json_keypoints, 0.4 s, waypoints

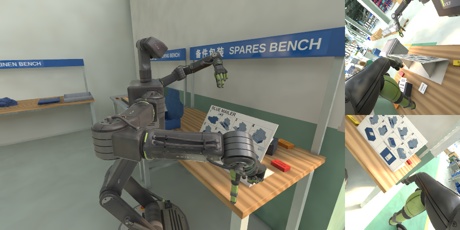R 277 -545 176, 6 5 -100, 76 64 8, 96, tips 15 -11 123, 23 100 126, 7 104 126, -10 40 66, -21 39 60. L 509 139 374, 10 -16 -98, 26 96 -12, 96, tips 15 8 124, 24 -102 125, 6 -102 125, -10 -40 66, -21 -39 60. Base. Camera 13 -921 543, 15 94 -31, 99 -17 -3
{"right": {"points": [269.3, -551.6, 295.6, 232.7, -582.7, 171.2, 321.0, -508.1, 180.7], "thumb": [15.1, -10.7, 123.4], "index": [23.1, 99.9, 126.1], "middle": [6.7, 104.2, 125.6], "ring": [-10.0, 40.3, 65.8], "little": [-21.3, 38.6, 59.6]}, "left": {"points": [497.3, 157.7, 491.5, 524.5, 194.4, 366.4, 494.1, 83.8, 380.8], "thumb": [14.8, 8.4, 124.1], "index": [23.7, -102.1, 125.4], "middle": [6.1, -102.4, 125.4], "ring": [-10.0, -40.3, 66.2], "little": [-21.5, -39.1, 59.8]}, "base": [0.0, 0.0, 0.000]}

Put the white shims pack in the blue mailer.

{"right": {"points": [269.1, -550.3, 296.1, 233.0, -582.7, 172.0, 320.1, -506.6, 181.1], "thumb": [15.2, -10.5, 123.7], "index": [23.7, 104.0, 125.0], "middle": [6.6, 104.4, 125.6], "ring": [-10.0, 40.4, 65.7], "little": [-21.0, 38.7, 59.6]}, "left": {"points": [496.5, 159.4, 491.7, 523.7, 195.6, 366.5, 493.7, 85.5, 381.1], "thumb": [14.8, 7.7, 124.0], "index": [23.6, -100.9, 125.3], "middle": [6.1, -102.6, 125.4], "ring": [-10.1, -40.5, 66.1], "little": [-21.2, -39.1, 59.8]}, "base": [37.3, -55.4, -0.053]}
